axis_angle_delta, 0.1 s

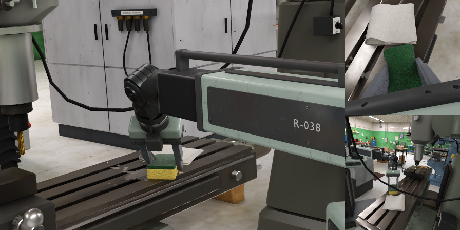R 344 -676 1008, -13 -56 -82, -97 24 -1, 57. Camera 384 591 1397, -5 -98 -21, -100 6 -6

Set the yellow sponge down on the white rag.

position: -1.2 0.6 0.0; rotation: 0.03 0.76 -0.65 0.4; gripper: 5.6
